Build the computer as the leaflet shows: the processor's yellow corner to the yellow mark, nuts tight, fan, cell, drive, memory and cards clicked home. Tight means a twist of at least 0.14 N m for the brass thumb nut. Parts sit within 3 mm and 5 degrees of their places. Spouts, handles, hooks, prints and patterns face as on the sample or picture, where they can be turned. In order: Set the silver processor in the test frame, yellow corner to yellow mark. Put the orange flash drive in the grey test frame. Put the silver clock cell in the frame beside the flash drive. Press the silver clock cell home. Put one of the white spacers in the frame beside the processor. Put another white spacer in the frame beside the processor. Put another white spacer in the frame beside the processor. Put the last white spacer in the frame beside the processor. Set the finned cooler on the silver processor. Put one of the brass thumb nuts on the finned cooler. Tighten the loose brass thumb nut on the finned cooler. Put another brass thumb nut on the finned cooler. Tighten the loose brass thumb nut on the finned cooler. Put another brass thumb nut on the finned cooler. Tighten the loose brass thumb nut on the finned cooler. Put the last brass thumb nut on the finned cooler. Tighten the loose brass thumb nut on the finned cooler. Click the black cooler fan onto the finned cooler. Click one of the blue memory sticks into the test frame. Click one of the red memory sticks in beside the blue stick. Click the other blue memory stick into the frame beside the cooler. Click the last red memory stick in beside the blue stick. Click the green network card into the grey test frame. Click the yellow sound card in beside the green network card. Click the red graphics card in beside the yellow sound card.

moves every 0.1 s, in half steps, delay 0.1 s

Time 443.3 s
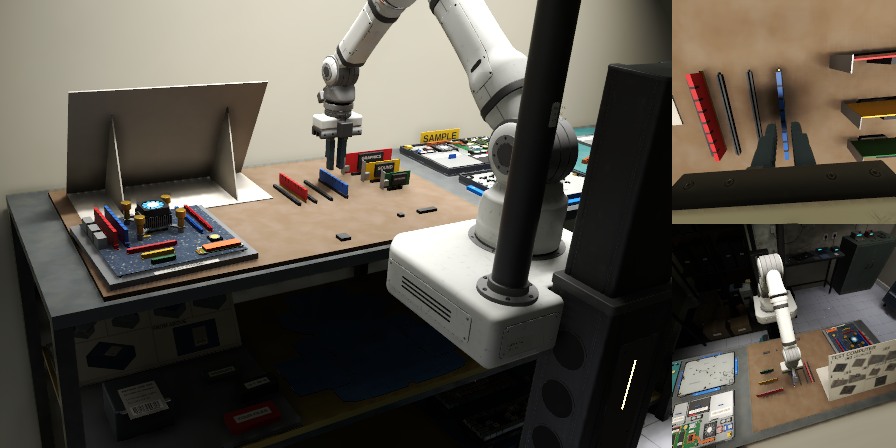C523 R508631639500600500586500551016e546510581

hold
R500506500
R499516501500500503500
R499524501
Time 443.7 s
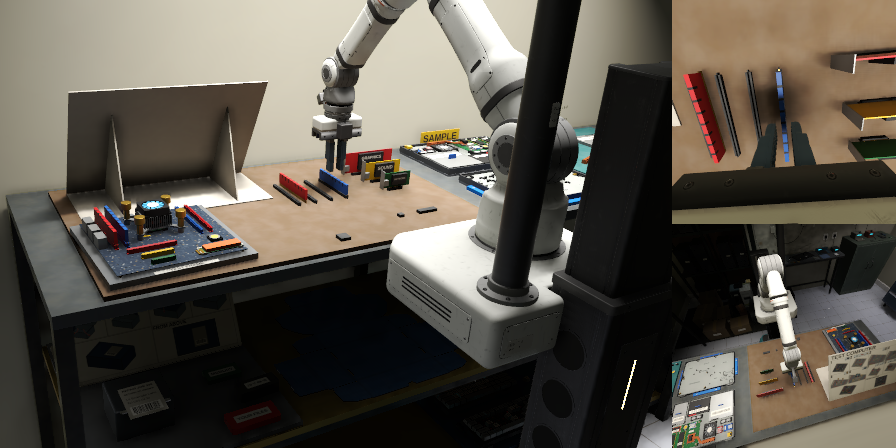C523 R508632639500600500586500551016e546510581

R499526501
R500522500
R500516500
R500508500
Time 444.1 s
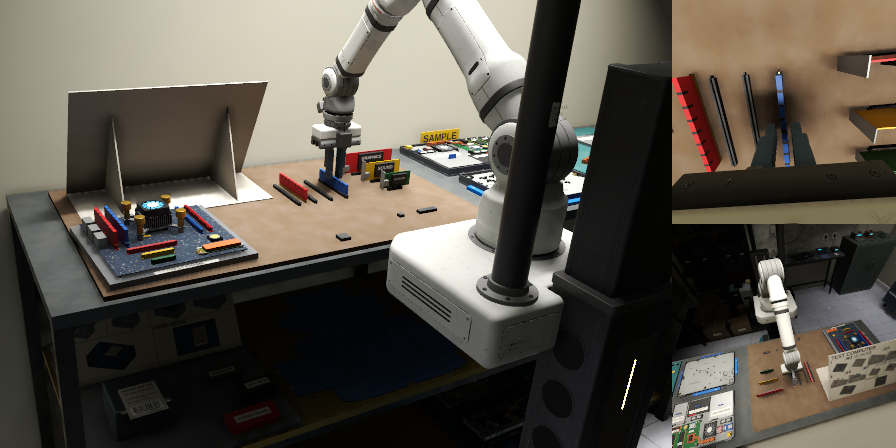C523 R508637639499600500586501550016e545513583

R500504500
hold
R500500500500500500483
hold
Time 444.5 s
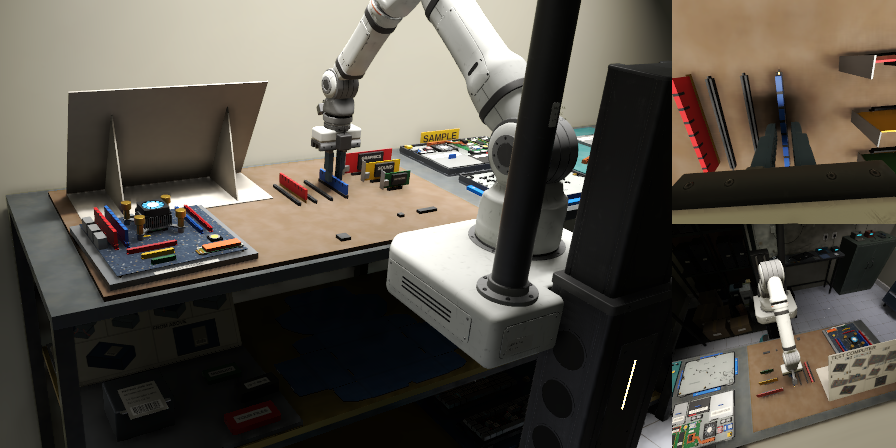C523 R508638639499600500586501550016e545513583

hold
hold
hold
hold
